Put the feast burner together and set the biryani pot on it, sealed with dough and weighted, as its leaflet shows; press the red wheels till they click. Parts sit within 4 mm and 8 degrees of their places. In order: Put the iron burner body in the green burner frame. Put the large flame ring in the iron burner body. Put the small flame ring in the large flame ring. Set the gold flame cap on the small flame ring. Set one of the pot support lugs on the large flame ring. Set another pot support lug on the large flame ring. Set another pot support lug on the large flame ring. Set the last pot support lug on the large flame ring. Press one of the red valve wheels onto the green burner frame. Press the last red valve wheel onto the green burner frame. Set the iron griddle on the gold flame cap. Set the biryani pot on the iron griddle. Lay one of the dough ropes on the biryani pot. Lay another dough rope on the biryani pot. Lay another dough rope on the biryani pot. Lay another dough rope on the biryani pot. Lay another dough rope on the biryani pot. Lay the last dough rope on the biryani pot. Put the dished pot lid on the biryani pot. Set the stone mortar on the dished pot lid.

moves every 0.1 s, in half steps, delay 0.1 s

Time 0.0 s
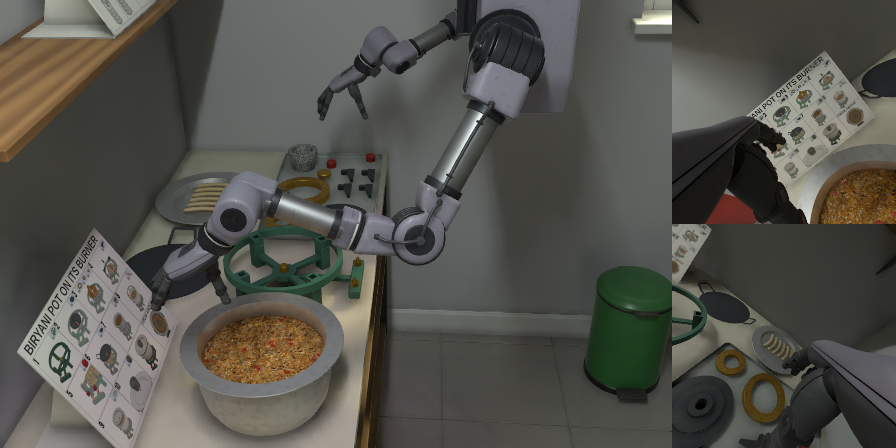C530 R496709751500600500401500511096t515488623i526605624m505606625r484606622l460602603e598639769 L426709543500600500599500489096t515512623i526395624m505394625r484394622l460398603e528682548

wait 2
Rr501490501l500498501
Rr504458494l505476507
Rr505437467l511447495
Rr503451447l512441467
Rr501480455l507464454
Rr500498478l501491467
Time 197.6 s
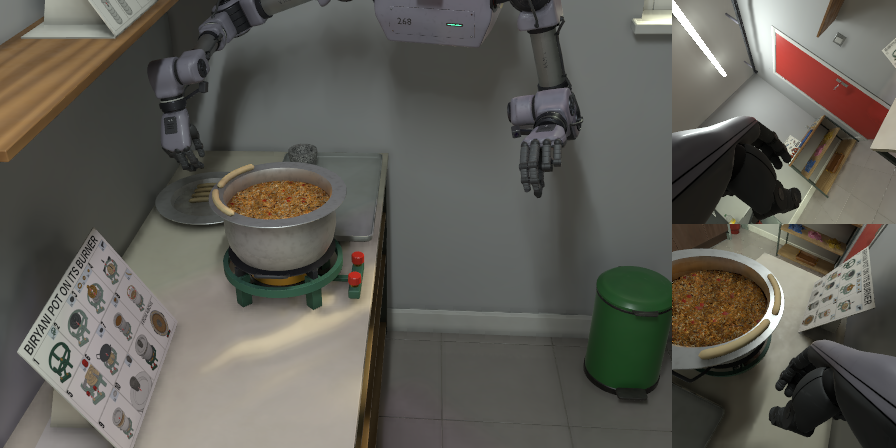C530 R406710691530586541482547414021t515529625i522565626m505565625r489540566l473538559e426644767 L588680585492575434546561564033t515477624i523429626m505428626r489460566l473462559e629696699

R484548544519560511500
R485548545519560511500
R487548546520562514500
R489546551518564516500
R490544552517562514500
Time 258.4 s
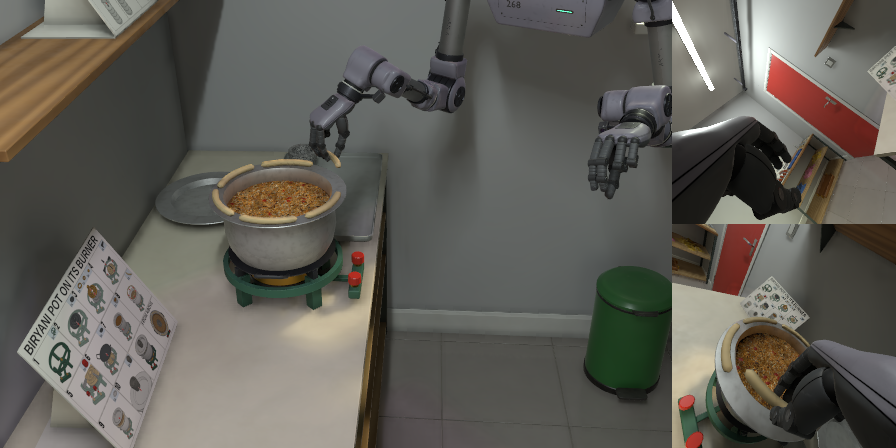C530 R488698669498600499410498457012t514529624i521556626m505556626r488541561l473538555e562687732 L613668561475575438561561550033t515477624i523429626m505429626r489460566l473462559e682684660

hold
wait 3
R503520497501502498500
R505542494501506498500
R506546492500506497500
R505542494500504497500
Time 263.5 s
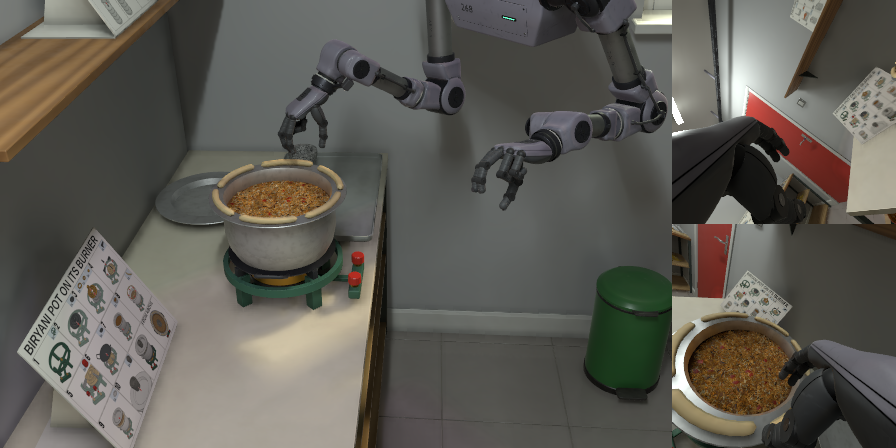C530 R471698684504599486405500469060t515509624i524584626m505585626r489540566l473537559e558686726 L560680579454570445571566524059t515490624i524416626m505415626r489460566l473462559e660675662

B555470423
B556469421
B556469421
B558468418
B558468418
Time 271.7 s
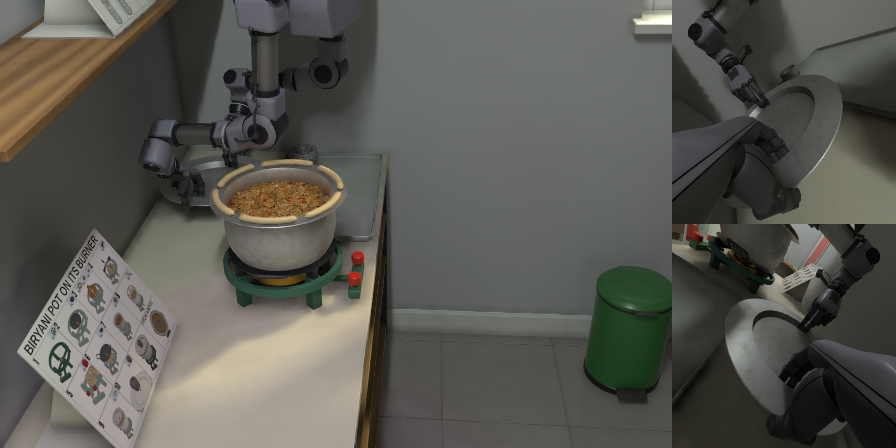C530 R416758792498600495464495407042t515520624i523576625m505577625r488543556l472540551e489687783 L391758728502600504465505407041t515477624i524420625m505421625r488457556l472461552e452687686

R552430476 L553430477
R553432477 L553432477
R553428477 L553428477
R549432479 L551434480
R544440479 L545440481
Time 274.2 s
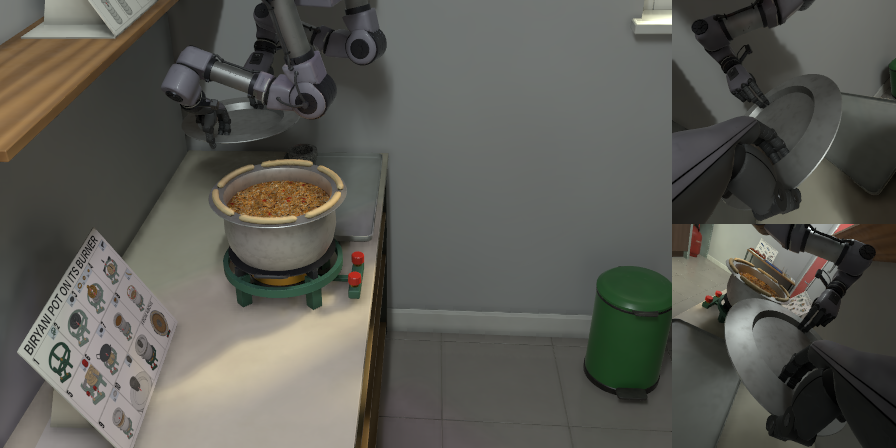C530 R439708782498600495464495407042t515519624i523576625m505577626r488543556l472540551e513664767 L414708718502600504465505407041t515477624i523420625m505422625r488457556l472461552e479664680

R499460502e495460496 L500460500e502458507
R500468500e498458496 L500468500e502458504
R500482500e498470496 L500484500e502470504
hold
hold
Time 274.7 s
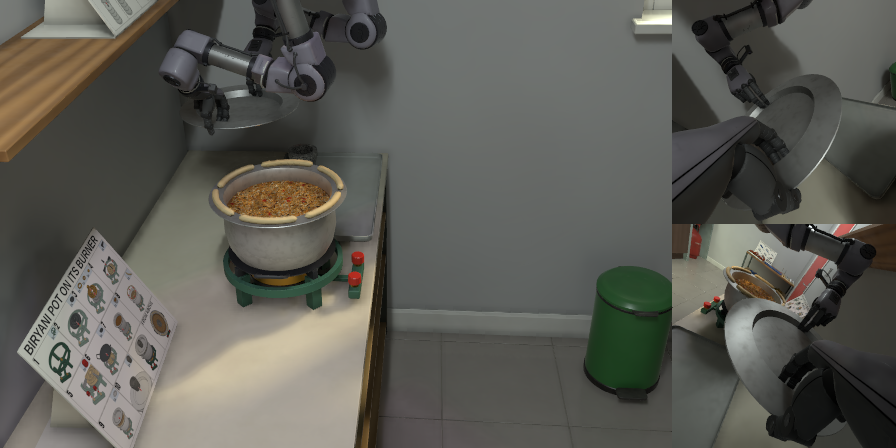C530 R439699782498600495464495407042t515519624i523576625m505577626r488543556l472540551e513654768 L414699718502600504465505407041t515478624i523420625m505422625r488457556l472461552e479654680

hold
hold
hold
B497502502
B490505508
L500498497 B482509515
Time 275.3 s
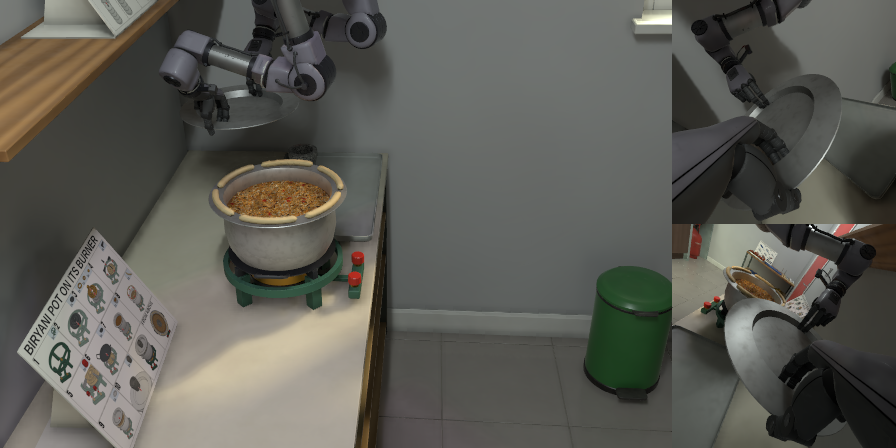C530 R439699782498600495464495407042t514519624i523576625m505577626r488543556l472540551e513654767 L414699718502600504465505406041t515478624i523420625m505422625r488457556l472461552e480654680

Rt503521495i499490499 B473513522
B465516528
B458519533
B452522539
B447525543
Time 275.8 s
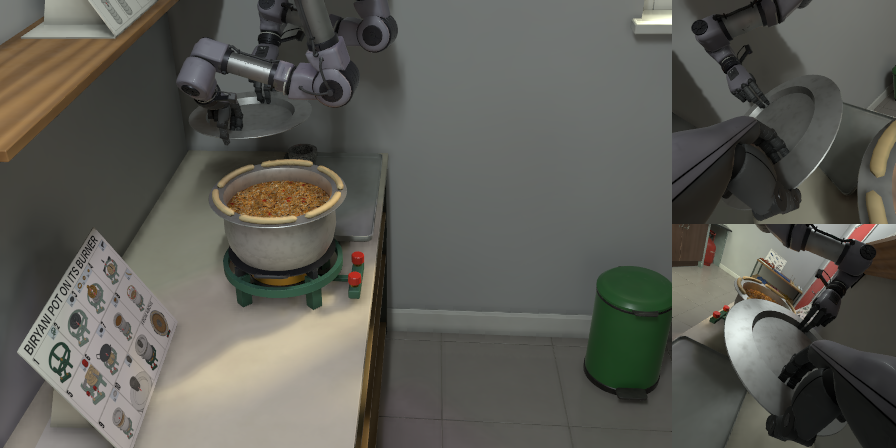C530 R446699766499600495472495404042t515519624i523576625m505577626r488543556l472540551e522654758 L428699700502600504473505404041t515477624i523421625m505422625r488457556l472461552e496654667

Lt500480495i500510499m500510498l500499499 B442527547
B440527548
B439527549
B439527549
R499498502502500501500 B438528550
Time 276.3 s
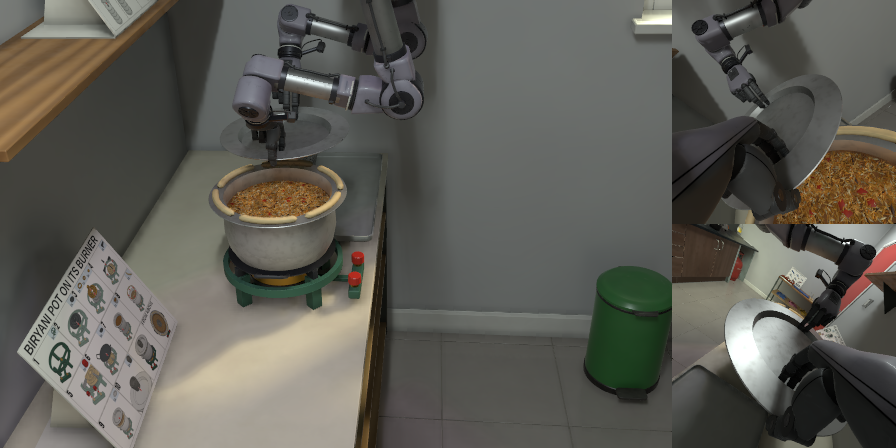C530 R468699732500600495492495400042t515519624i523576625m505577626r488543556l472540551e546654737 L463699663501600505493505400041t515477624i523420625m505422625r488457556l472460551e541654644

B441527547
B444525545
B449523541
B454521537
B460519532
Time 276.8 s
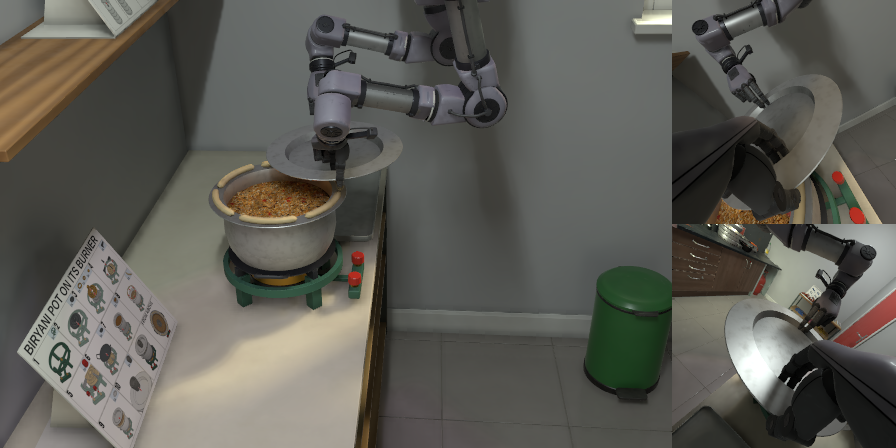C530 R491699709500600495508495400042t515519624i523576625m505577626r488543556l472540551e564654728 L496699640500600505509505400041t515477624i523420625m505422625r488457556l472460551e572654634

L499498502 B468515526
R496498502 B476512520
B485508513
B493503506
hold
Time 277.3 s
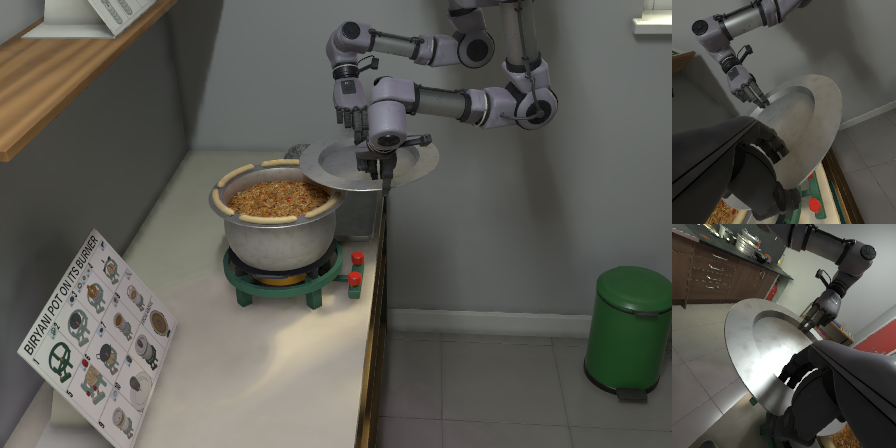C530 R506699697501600495517495402042t515519624i523576625m505577626r488543556l472540551e577654723 L518699629499600505518505402041t515477624i523420625m505422625r488457556l472460551e593654630

hold
Lt502480495
hold
hold
R479496498500500500500 L477496496500500500500
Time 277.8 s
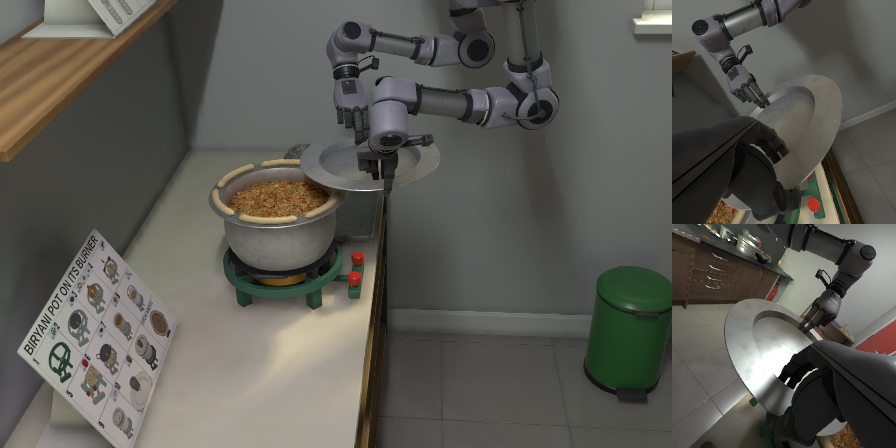C530 R506699697501600495517495402042t515519624i523576625m505577626r488543556l472540551e577654723 L518699629499600505518505402041t515477624i523420625m505422625r488457556l472460551e593654630

R454496492 L454496492
R429494487 L429494487
R422494487 L419494487
R412494486502502501500 L409494483
R408492485 L406492484499502502500
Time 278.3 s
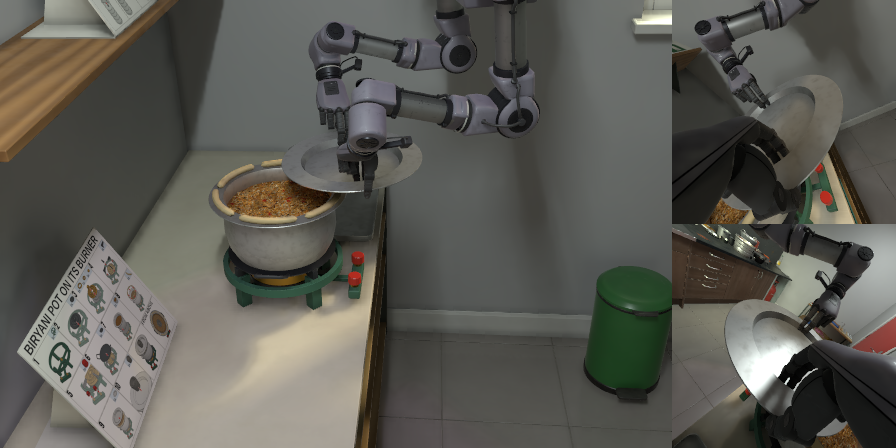C530 R493699695501600494517494402042t515519624i523576625m505577626r488543556l472540551e564657723 L505699627500600505518505402041t515478624i523421625m505422625r488457556l472460551e580657626

R409494483 L406492484
R414494484502502501500 L411494485
R411494485 L411494485498502499500
R412494486 L411494485
R419500487502502501500 L418500485
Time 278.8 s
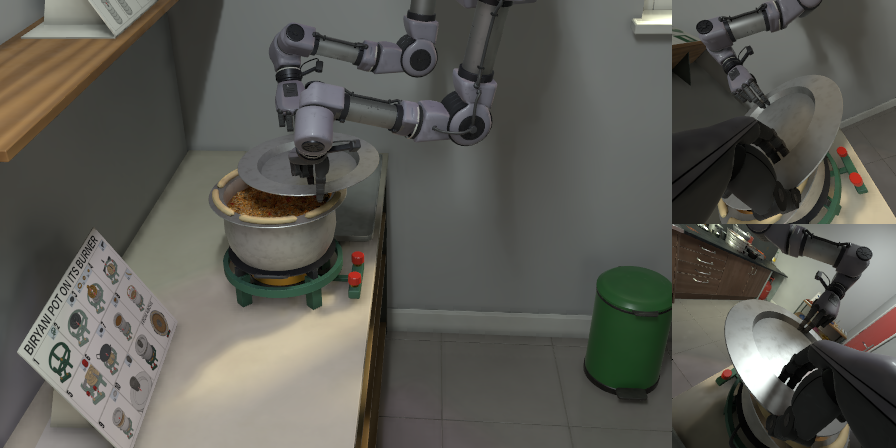C530 R468697690501600494516493402042t515520624i523576625m505577626r488543556l472540551e539657720 L479697622500600506517505402041t515477624i523421625m505422625r488457556l472460551e555657619

R431510489 L429510487
R454524492 L452524491
R477532496 L477532496
R493526499 L493528499
R498512499 L498514499
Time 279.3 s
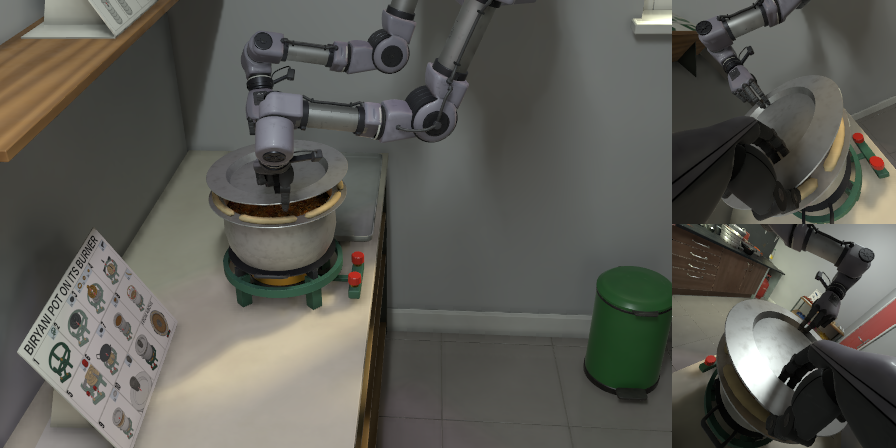C530 R453703688501600493516493401042t515520624i523576625m505577626r488543556l472540551e524654719 L463703620500600506516505401041t515477624i523421625m505422625r488457556l472460551e540653616

R498504499
hold
hold
hold
hold
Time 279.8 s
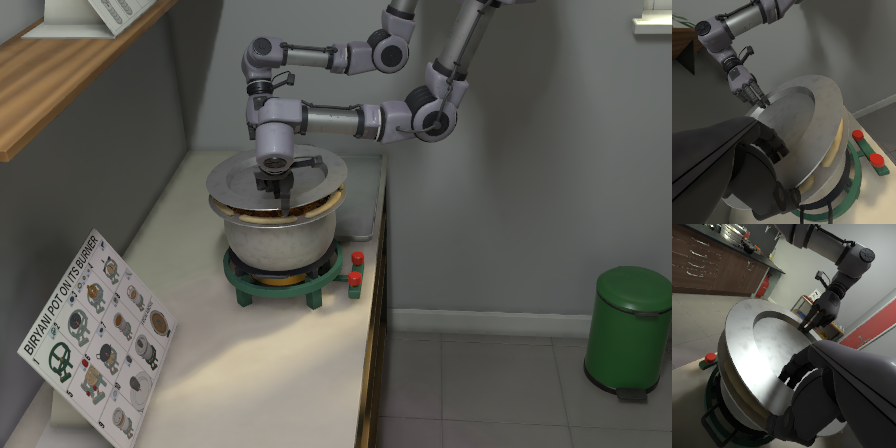C530 R453704688501600493516493401042t515520624i523576625m505577626r488543556l472540551e524654719 L463704620500600505516505401041t515477624i523421625m505422625r488457556l472460551e540653616

R497506500 L499506502499500502500
R497512500503502503500 L497514500
R500516500 L498518499499502502500
R500520500503500503500 L498518499497500503500
R497518500 L500518500
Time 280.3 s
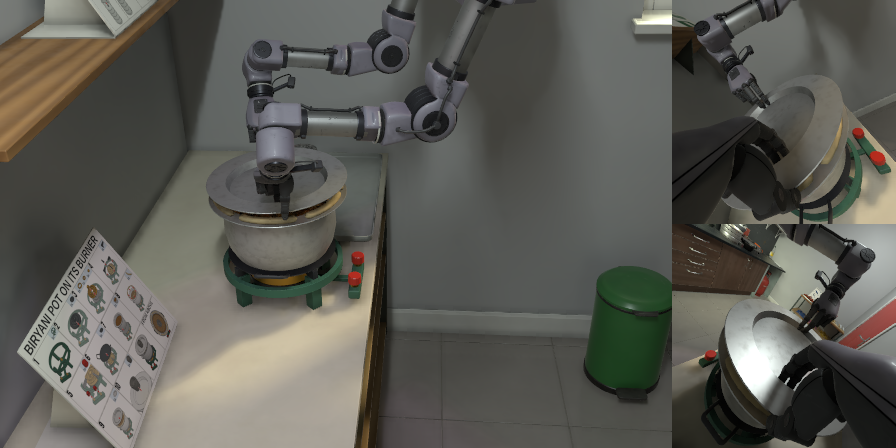C530 R452707688500600494515494401042t515520624i523576625m505577626r488543556l472540551e525654719 L463707620499600506516506401041t515477624i523420625m505422625r488457556l472460551e540653615

R497514500 L500516500499500502500
R498512499 L498512499
R500512500502500501500t501516497i500492499m500492498 L498512499t502485497i500507499m500508498
R499508502t500505499i500497499m500497499 Lt500495499i500502500m500503499
R499504502t500499500i500501500m500501500 L500502500t500501500i500499500m500499500
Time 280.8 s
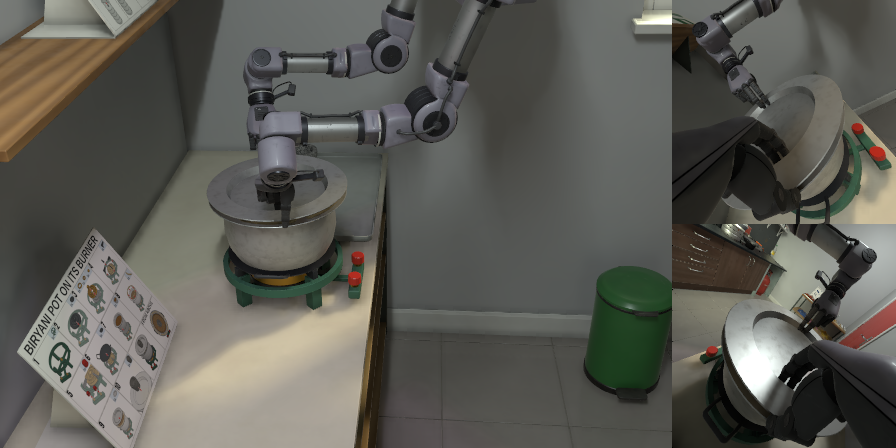C530 R452711688499600494516494401042t515520624i523576626m505577626r488543556l472540551e524654719 L463712620497600505516506401041t515478624i523420625m505422625r488457556l472460551e540653615

R500500500502502501500
Rt500499500 Lt500501500
Ri500501500m500501500 Li500499500m500499500
Rt500498500i500503500m500503500 Lt500503500i500497500m500497500
Rt500493500i501507500m500507500r500499503l500499502 Lt500509500i501493500m500493500r500501503l500501502
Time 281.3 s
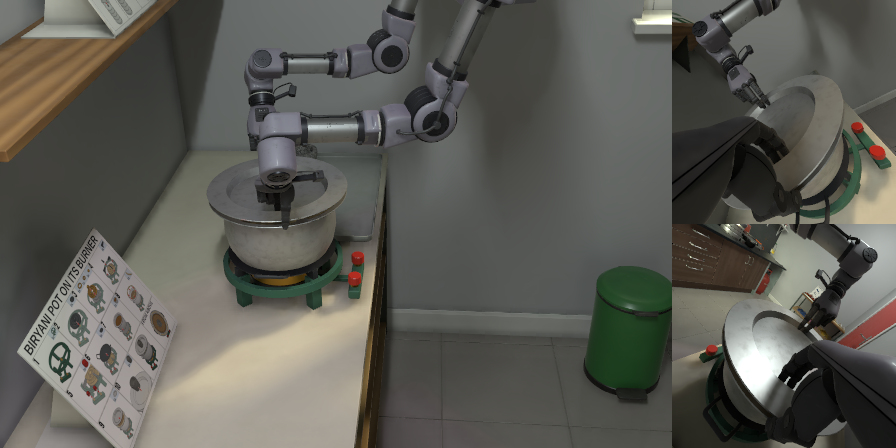C530 R452712688498600494515495401047t515517624i523578626m505579626r488543556l472540551e525654719 L463712620497600505516505401046t515480624i524418625m505420625r488457556l472460551e540653615

Rt500489500i501508500m500508500r500499505l500498505 Lt500512500i501492500m500492500r500502506l501502505
Rt500492500m500505500r500499505l501498506 Li500496500m500495500r500503507l501503506
Ri500502500r500499505l500499505 Lm500499500r500501505l500501505
Rr500499505l500500503 Lt500502500i500502500m500502500r500500504l500500504
Rm500499500r500499504l500500502 Li500503500
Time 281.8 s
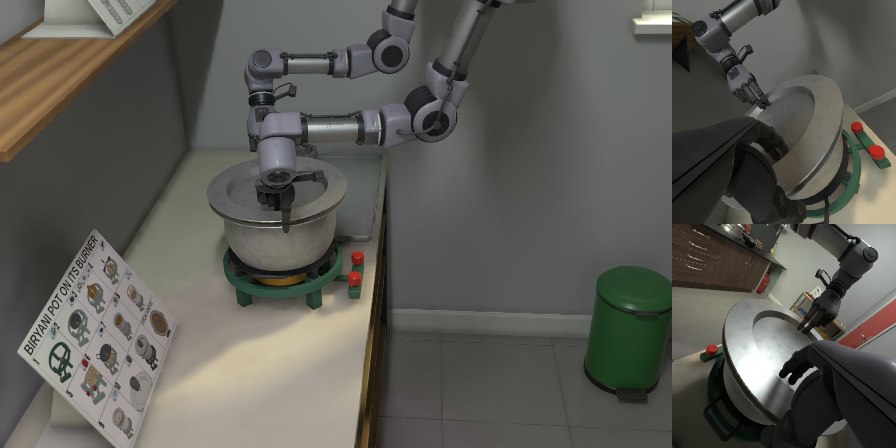C530 R452712688498600495515495401065t515507624i524586626m505587626r488541562l473538557e525654719 L463712619497600505516505401065t515492624i524411625m505412625r489460563l473463557e540653615

L500498500
R500494500 L500494500r500500501
R500486500 L500488500
R500478500 L500478500
R500470500 L500470500
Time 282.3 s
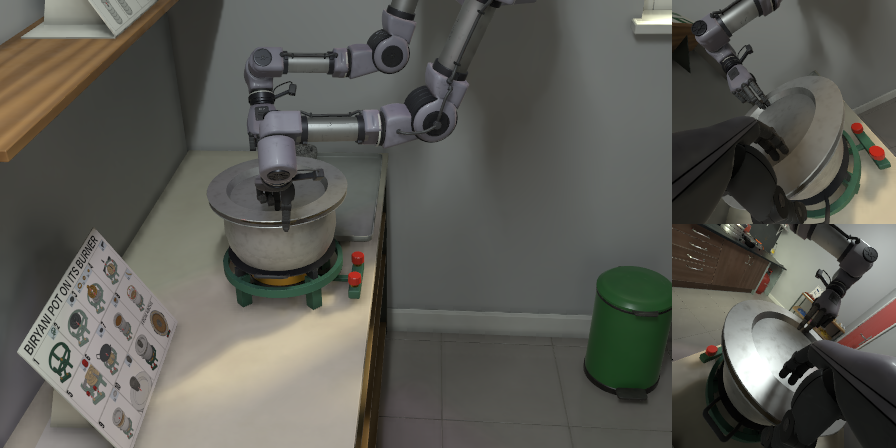C530 R452710688498600495515495401065t515507624i524586626m505586626r489540566l473538559e525654718 L463710619497600505516505401064t515493624i524414625m505414625r489460566l473462559e540653616

R500464500 L500464500
R500458500 L500458500
R500452500 L500458500
R499450507500502500500t500499500i500502500m500502499 L501460498499500502500
R493462536500518503500t500495500i500505500m500505499 L509460489496496505500
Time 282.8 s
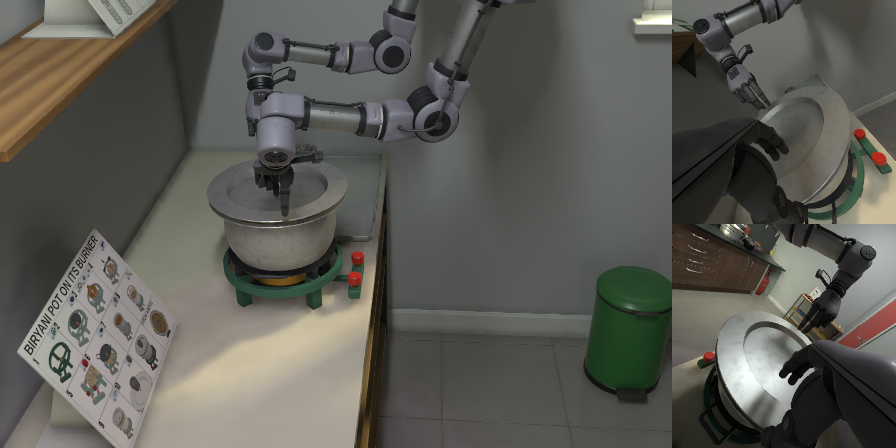C530 R452698688498600495515495401065t515507624i524586626m505586626r489540566l473538559e525654719 L463699619497600504516505401064t515493624i524414625m505414625r489460566l473462559e541653616

R490486568500536506500t500492500i501508500m500509500 L518462479494492508500
R490516589501546508500t500490500i501510500m500510500 L529464469490488512500
R489544596502552510500t500489500i501510500m500511500 L536468457484484518500
R493568586504552508500t501489499i501510499m500511500 L544480448482482524500
R498586574505550507500 L550486438479478524500
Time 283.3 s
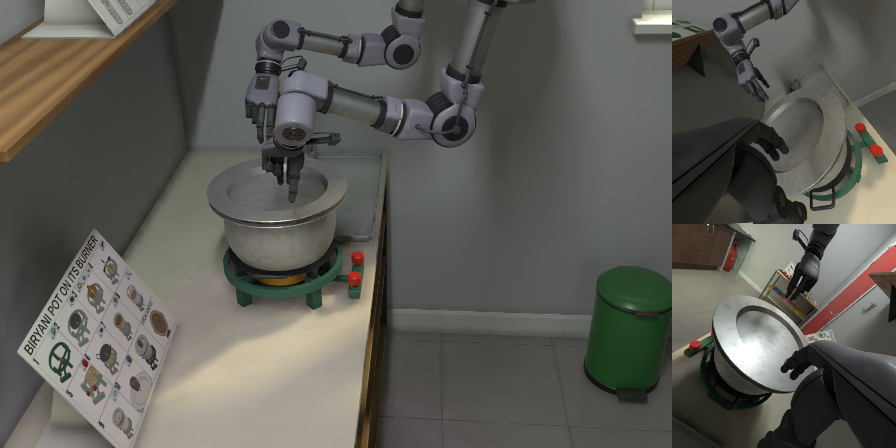C530 R449699706491600497483496402089t514495624i525599626m505599625r489540566l473538559e534656736 L468690612487599496525499403064t515493624i524414625m505414625r489460566l473462559e551656615

R507598548507544504500i500503499 L553492435478478523500
R513610532509540502500 L552494436476478525500
R523616517506536500500t500499500 L552494439476480525500
R527612512503532497500 L547494445479482524500
R529606512501532496500 L543494450480484520500
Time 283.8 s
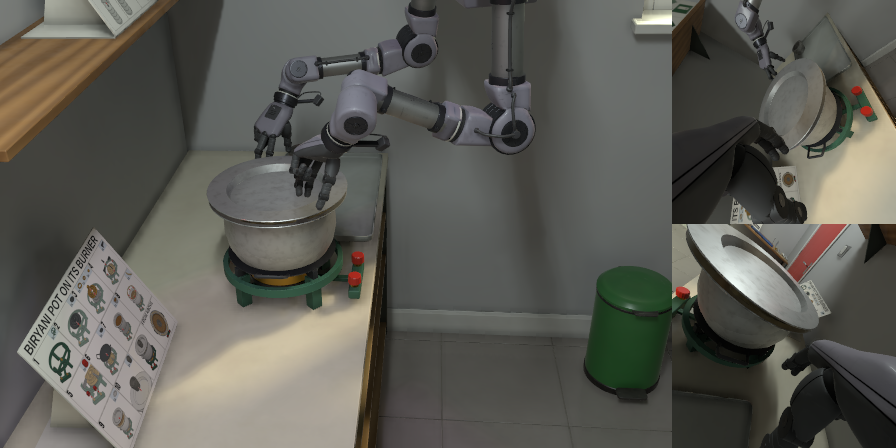C530 R452729719491599506442500418096t515488623i526603625m505606625r489540566l473538559e545658737 L482687593466589469547487413064t515493624i524414625m505414625r489460566l473462559e585656605

R533594510498530496500 L539496454483486517500
R529576509497524497500 L532496462484488515500
R523554507498518499500 L526498469488490511500
R512532505500512500500 L516500482494494508500
R507518501500506500500 L509500489496498505500
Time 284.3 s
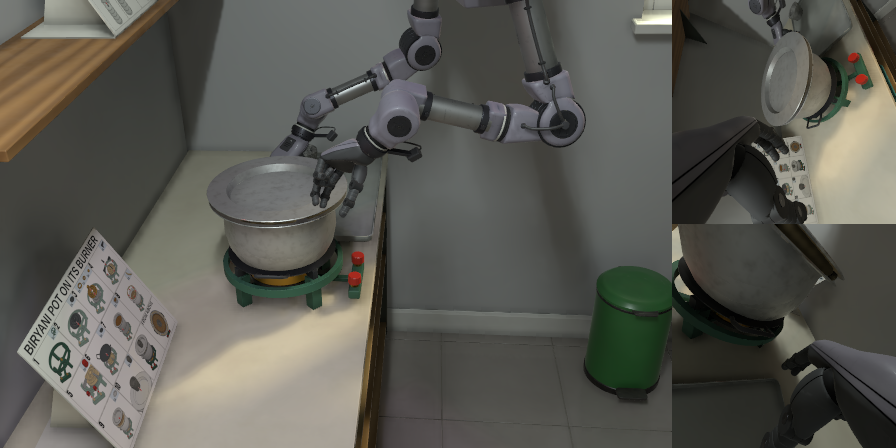C530 R460749722496600506425501433096t515488623i526603625m505606625r489540566l473538559e546658734 L491685582459578453559484421064t515493624i524414625m505414625r489460566l473462559e601651600

L504498495497498503500
hold
hold
hold
B502498497
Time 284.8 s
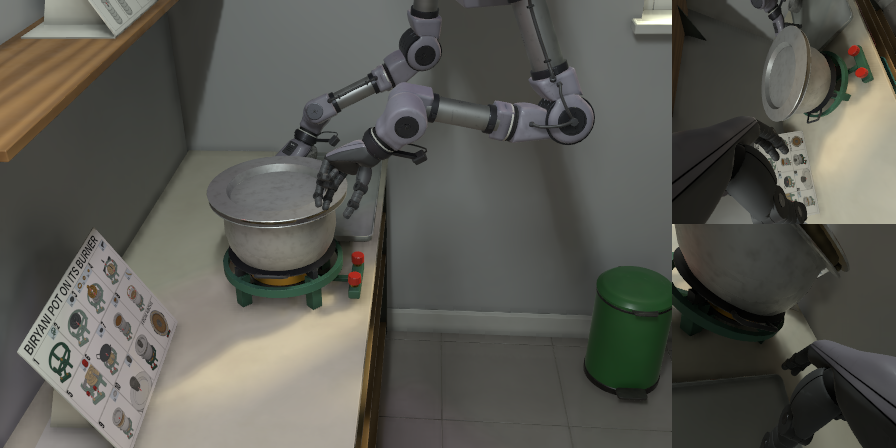C530 R460751722496600506424501435096t515488623i526603625m505606625r489540566l473538559e546658734 L492685581458577452560484422064t515493624i524414625m505414625r489460566l473462559e602650600

B508492487
B516485472
B524477459
B530470448
B535463438
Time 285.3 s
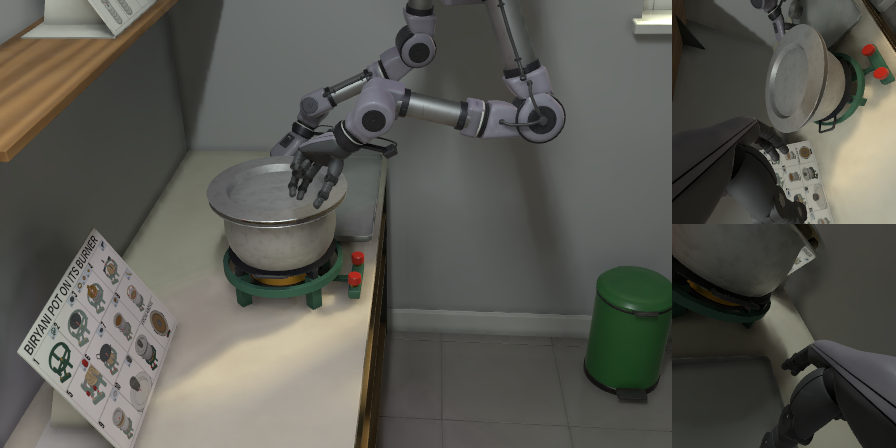C530 R456751738497600506419501442096t515488623i526603625m505606625r489540566l473538559e544658740 L475685594454577456552484416064t515493624i524414625m505414625r489460566l473462559e590650602

B539459430
B540458428
B540458428
B538460432
B536463436
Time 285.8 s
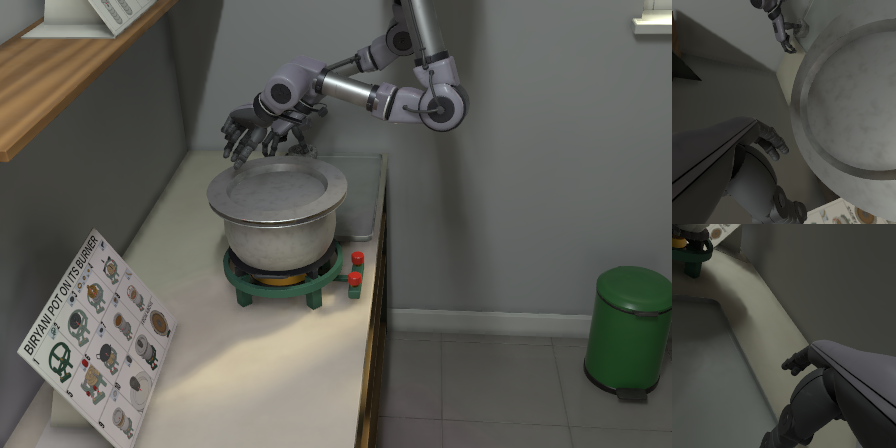C530 R454751786498600507406501465096t515488623i526603625m505606625r489540566l473538559e539658764 L433685643444577470528483406064t515493624i524414625m505414625r489460566l473462559e548651619

B531468444
B525475455
B518482468
B510491483
hold
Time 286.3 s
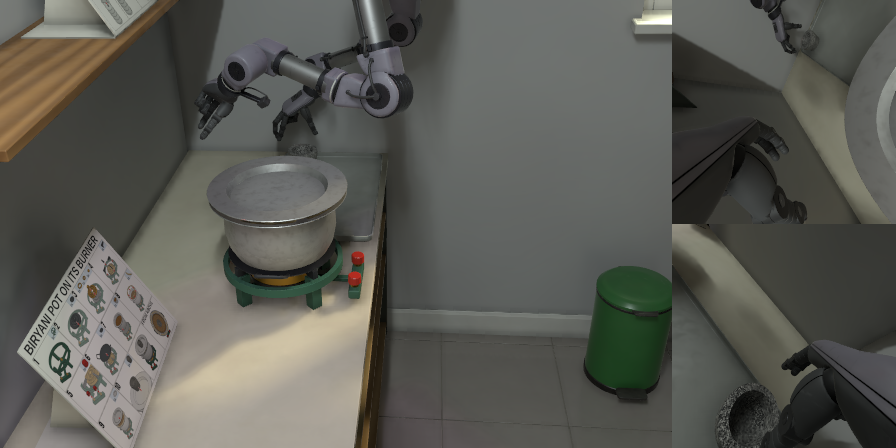C530 R459750818499600507402501482096t515488623i526603625m505606625r489540566l473538559e539658783 L414685680439577480512484402064t515493624i524414625m505414625r489460566l473462559e520651639

hold
hold
hold
hold
hold
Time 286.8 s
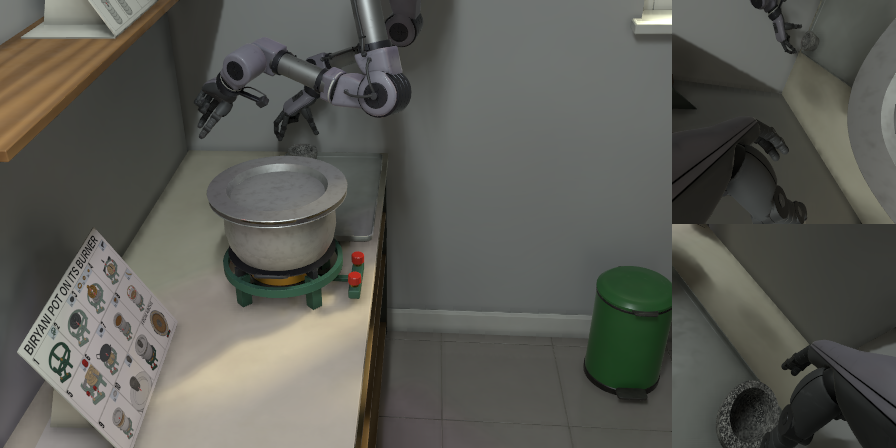C530 R459751817500600507402501483096t515488623i526603625m505606625r489540566l473538559e539658783 L414685680439577480511484402064t515493624i524414625m505414625r489460566l473462559e519650639

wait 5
R510520495496502499500
R518540491490502499500
R515546492490502499500
R510544495494502500500
R505540497497502500500
